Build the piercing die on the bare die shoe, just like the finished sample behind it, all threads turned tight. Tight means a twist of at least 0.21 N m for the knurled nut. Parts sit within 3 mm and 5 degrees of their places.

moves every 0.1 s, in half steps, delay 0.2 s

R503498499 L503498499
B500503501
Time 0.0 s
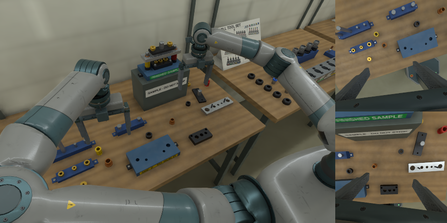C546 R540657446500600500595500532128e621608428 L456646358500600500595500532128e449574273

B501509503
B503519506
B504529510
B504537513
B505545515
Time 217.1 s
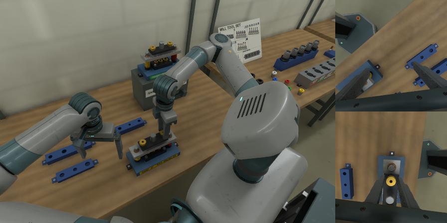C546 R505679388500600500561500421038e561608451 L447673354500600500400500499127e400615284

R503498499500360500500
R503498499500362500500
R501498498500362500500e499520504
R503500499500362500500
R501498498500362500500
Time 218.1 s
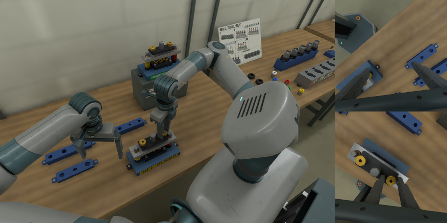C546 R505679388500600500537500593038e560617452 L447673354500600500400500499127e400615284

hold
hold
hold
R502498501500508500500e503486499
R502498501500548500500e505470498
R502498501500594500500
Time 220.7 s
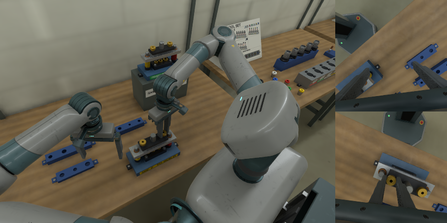C546 R505679388500600500416500446028e563596448 L447673354500600500400500499127e400615284

R503498499500636500500e499460485
R503498499501598498500
R503498499500552500500
hold
hold
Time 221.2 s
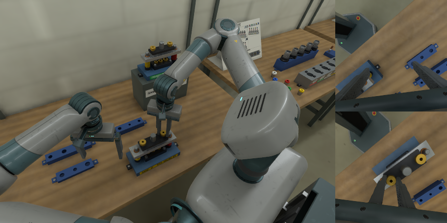C546 R505679388500600500407500536028e563589446 L447673354500600500400500499127e400615284

hold
R503498499500500500510
hold
R503498499500494500500
R503498499500456500500
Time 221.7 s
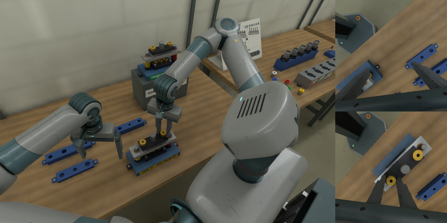C546 R505679388500600500408500539038e563589445 L447673354500600500400500499127e400615284

R503500499500412500500
R503500499500378500500e496526507
R502500501500364500500
R500498500500360500500
R503498499500360500500
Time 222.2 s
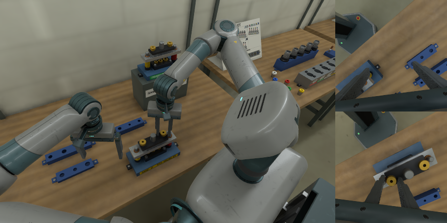C546 R505679388500600500401500487038e563592447 L447673354500600500400500499127e400615284

R503498499500362500500e497528508
R503500499500362500500
R503498499500360500500
R503498499500360500500e497528508
R503498499500360500500
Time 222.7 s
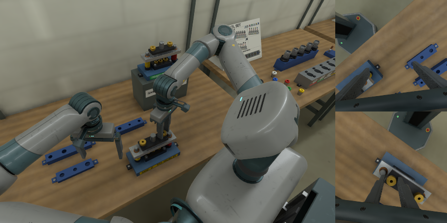C546 R505679388500600500463500407038e562599449 L447673354500600500400500499127e400615284

R503500499500360500500
R503500499498360499500e498528506
R503500499500360500500
R501498498500362500500
R503498499500360500500e497524503
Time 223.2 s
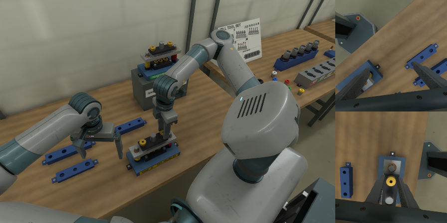C546 R505679388500600500564500423038e562604450 L447673354500600500400500499127e400615284

R503498499500360500500
R503500499500360500500
R503500499500362500500e497526503
R501498498500362500500
R502498501501360498500e497520503
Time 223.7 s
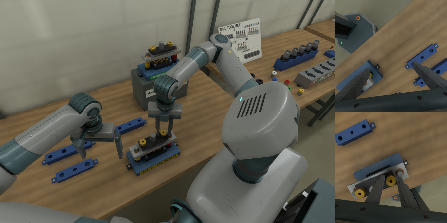C546 R505679388500600500598500518038e561610451 L447673354500600500400500499127e400615284

R502498501501360498500
R503500499500364500500
R503500499500398500500e499514502
R501498498500444500462
R503498499
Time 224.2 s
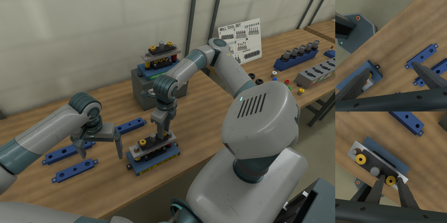C546 R505679388500600500534500594038e561614452 L447673354500600500400500499127e400615284

hold
hold
R503498499500504500500
R503498499500538500500
R503498499500584500500
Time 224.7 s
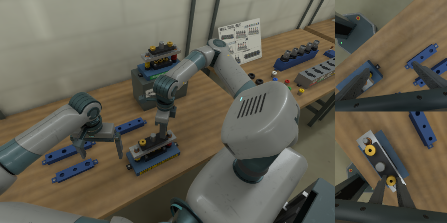C546 R505679388500600500519500598028e561614451 L447673354500600500400500499127e400615284

R503498499500620500500
R503498499500636500500e504484499
R502498501500640500500
R502498501500640500500e505476498
R502498501502640501500
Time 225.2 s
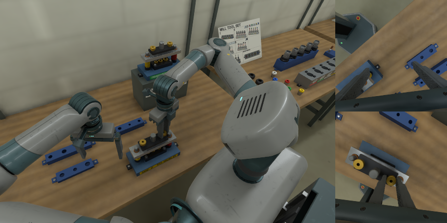C546 R505679388500600500579500561028e561611451 L447673354500600500400500499127e400615284

R502498501502640501500
R502498501502640501500e503478497
R502498501502640501500
R504498499502640501500
R504498499502640501500e503476497
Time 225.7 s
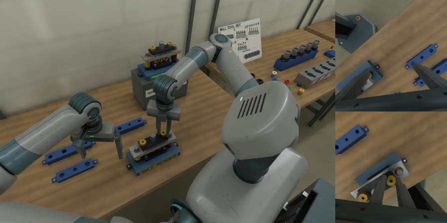C546 R505679388500600500592500461028e561606450 L447673354500600500400500499127e400615284

R504498499500640500500
R504498499500640500500e504474495
R504498499502640501500
R504498499502640501500
R504498499500640500500e501474492
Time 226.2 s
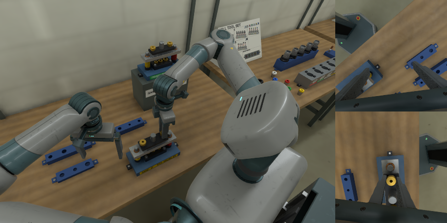C546 R505679388500600499510499400028e562600449 L447673354500600500400500499127e400615284

R504498499500640500500
R503498499501640498500
R503498499501640498500e499472491
R503498499500640500500
R503498499500640500500
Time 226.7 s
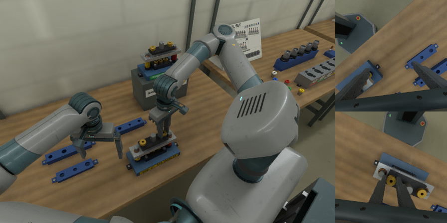C546 R505680388500600500418500443028e563595448 L447673354500600500400500499127e400615284

R503498499501640498500e498472489
R503498499501606498500
R503498499501560498500
hold
R503498499500506500500
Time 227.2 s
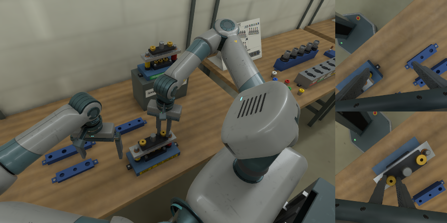C546 R505680388500600500406500535028e563589446 L447673354500600500400500499127e400615284

hold
hold
R503498499500500500510
hold
hold
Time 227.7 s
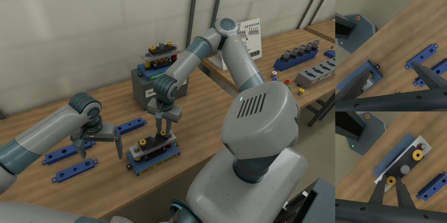C546 R505680388500600500408500540028e563589445 L447673354500600500400500499127e400615284

hold
R503500499500498500500
R503500499500468500500
R503500499500424500500
R503498499500386500500
R502498501500370500500e501528511
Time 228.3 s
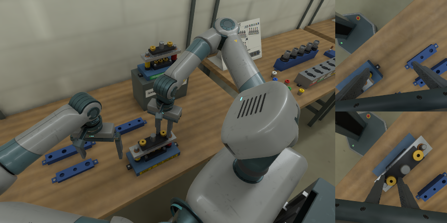C546 R505680388500600500405500530038e563590446 L447673354500600500400500499127e400615284

R502498501500366500500
R503500499500366500500
R503500499500366500500e497528508
R503498499500366500500
R503498499500364500500
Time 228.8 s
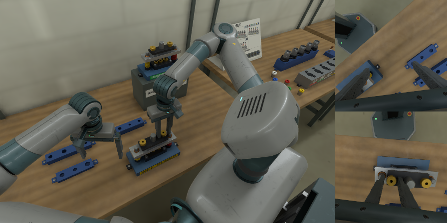C546 R505680388500600500422500438038e562596448 L447673354500600500400500499127e400615284

R503498499500364500500
R503500499500364500500e498526506
R501498498500366500500
R501498498500366500500
R501498498500366500500e496526505
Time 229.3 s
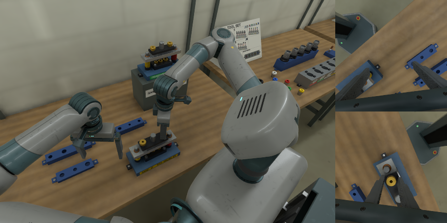C546 R505680388500600500513500401038e562602449 L447673354500600500400500499127e400615284

R503500499500366500500
R503500499500366500500
R503500499501366498500e496524505
R503498499500364500500
R502498501500364500500e497520501
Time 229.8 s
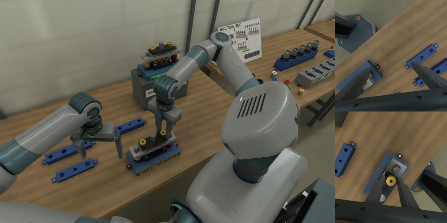C546 R505680388500600500592500460038e561607451 L447673354500600500400500499127e400615284

R503498499500364500500
R503498499501366498500
R503500499501366498500e495524502
R501498498500366500500
R503500499500366500500e499518502
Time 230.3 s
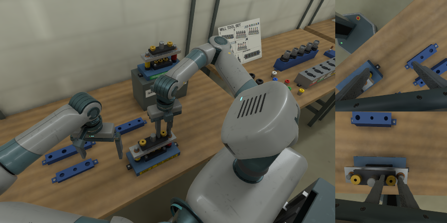C546 R505679388500600500581500558038e561612451 L447673354500600500400500499127e400615284

R503498499500398500500
R503498499500442500462
hold
hold
hold
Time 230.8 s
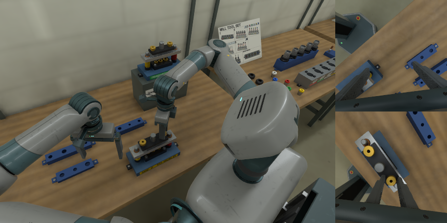C546 R505680388500600500519500598027e561614451 L447673354500600500400500499127e400615284

R503500499500502500500
R503500499500534500500
R503500499500580500500
R503500499500618500500e503484499
R503500499500636500500
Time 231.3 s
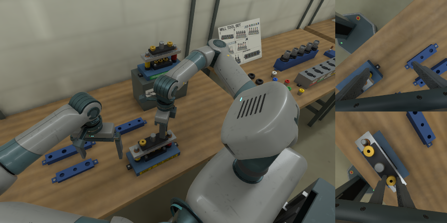C546 R505680388500600500537500593027e561614451 L447673354500600500400500499127e400615284

R502500501500640500500
R502500501500640500500e503480497
R502500501500640500500
R502500501500640500500
R502500501500640500500e501480496
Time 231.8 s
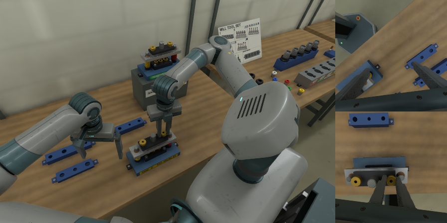C546 R505680388500600500599500515027e561609451 L447673354500600500400500499127e400615284

R502500501500640500500
R503500499502640501500
R504500499502640501500e503478497
R504500499500640500500
R504500499500640500500
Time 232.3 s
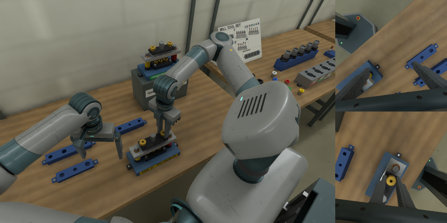C546 R505680388500600500561500421027e562604450 L447673354500600500400500499127e400615284

R504500499500640500500e501474492
R504500499500640500500
R504500499500640500500
R504500499500640500500
R503500499500640500500e499476491
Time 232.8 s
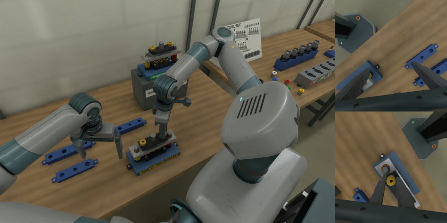C546 R505680388500600500460500408027e562598449 L447673354500600500400500499127e400615284

R503500499500640500500
R503500499500640500500
R503500499500640500500e499474491
R503500499500640500500
R503500499500610500500
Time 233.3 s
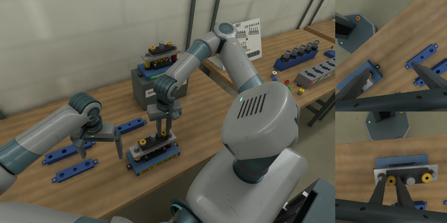C546 R505680388500600500400500491027e563593447 L447673354500600500400500499127e400615284

R503500499500564500500
R503500499500526500500
hold
hold
R503500499500498500511
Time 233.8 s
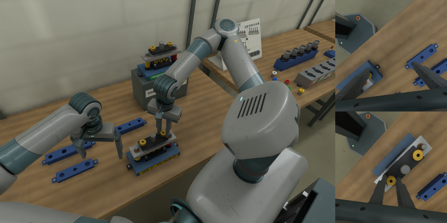C546 R505680388500600500408500540027e563590446 L447673354500600500400500499127e400615284

hold
hold
hold
hold
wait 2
R503498499500472500500
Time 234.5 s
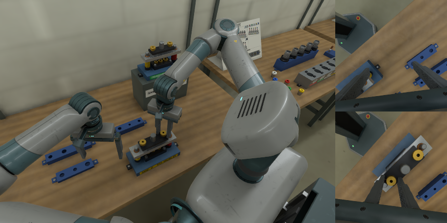C546 R505680388500600500408500540038e563590446 L447673354500600500400500499127e400615284

R503498499500428500500e499514504
R503498499500390500500
R500498500500372500500
R501498498500368500500
R503498499500366500500e497528508
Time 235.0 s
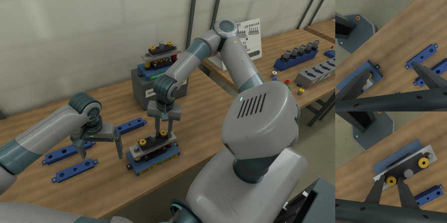C546 R505680388500600500400500496038e562593447 L447673354500600500400500499127e400615284

R503498499500366500500
R503500499500366500500
R503500499500368500500e499526508
R502500501500368500500
R502498501500366500500
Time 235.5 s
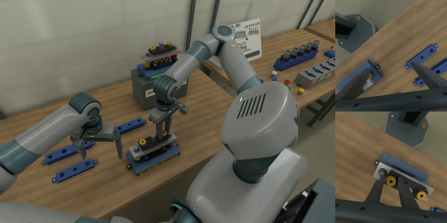C546 R505680388500600500451500413038e562599449 L447673354500600500400500499127e400615284

R503498499500366500500e499528508
R503498499498366499500
R503498499500366500500e500522506
R503500499500366500500
R501500498500366500500
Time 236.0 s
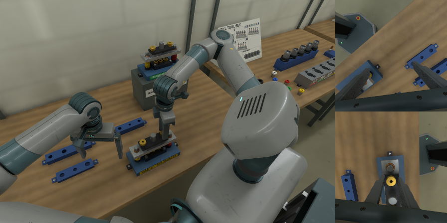C546 R505680388500600500548500412038e562604450 L447673354500600500400500499127e400615284

R501500498500366500500e497522503
R501498498500366500500
R503498499500366500500
R503498499500366500500e499522504
R503500499500368500500
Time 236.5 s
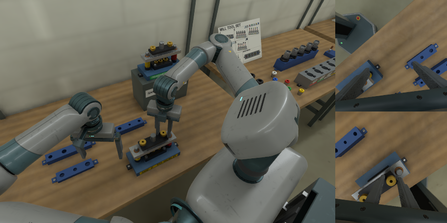C546 R505680388500600500600500496038e561609451 L447673354500600500400500499127e400615284

R502500501501368498500
R503500499501394498500
R503498499500438500462
R503498499
hold
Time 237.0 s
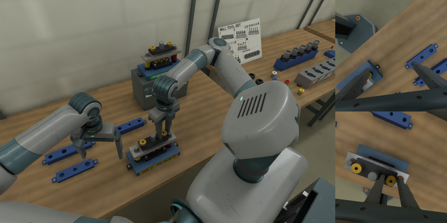C546 R505680388500600500563500578038e561613451 L447673354500600500400500499127e400615284

hold
hold
R503498499500530500500e501492498
R503498499500576500500
R503498499500614500500
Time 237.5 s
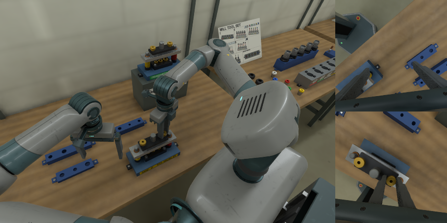C546 R505680388500600500562500578028e561613451 L447673354500600500400500499127e400615284

R503498499500634500500e501480496
R503498499500638500500
R503498499500640500500
R503498499500640500500e503480497
R503498499500640500500
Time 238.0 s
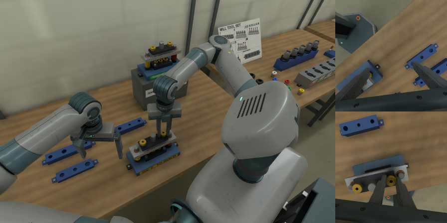C546 R505680388500600500600500494028e561609451 L447673354500600500400500499127e400615284

R503498499502640501500
R503498499502640501500e500474494
R503498499500640500500
R503498499500640500500
R503498499500640500500e502476494
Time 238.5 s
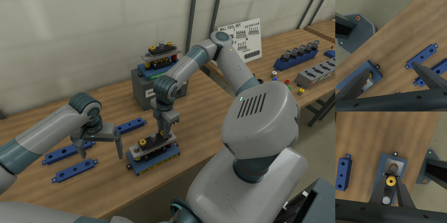C546 R505680388500600500543500410028e562603450 L447673354500600500400500499127e400615284

R503498499500640500500
R503498499500640500500
R503498499500640500500e501476492
R503498499500640500500
R503498499500640500500
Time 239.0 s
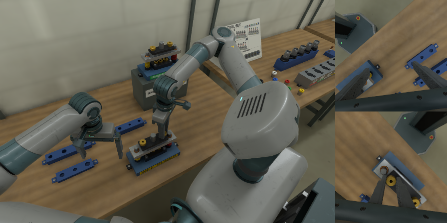C546 R505680388500600499442499419028e562598449 L447673354500600500400500499127e400615284

R503498499501640498500e499474491
R503498499500640500500
R503498499500640500500
R503498499501612498500
R503498499501566498500
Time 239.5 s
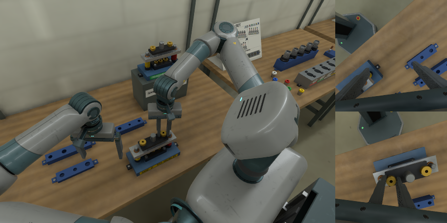C546 R505680388499600500401500512028e563592447 L447673354500600500400500499127e400615284

hold
hold
hold
R503498499500500500510
hold
